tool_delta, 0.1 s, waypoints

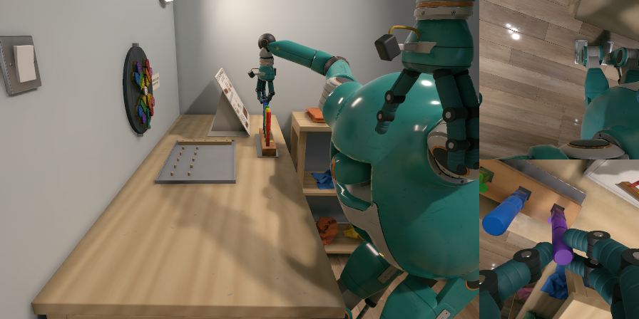R 112 272 1449, 1 100 6, -50 -5 87, 6, tips 0 -12 145, 12 12 146, -12 10 147. L 238 132 433, 0 100 0, -25 0 97, 126, tips 0 75 145, 12 -74 147, -12 -74 147. Base. Camera 441, 0 35 94, 100 0 0

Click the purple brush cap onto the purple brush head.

R499500505500501500494t500510496i500492497m500491496 L500500500500500500500 B500500500
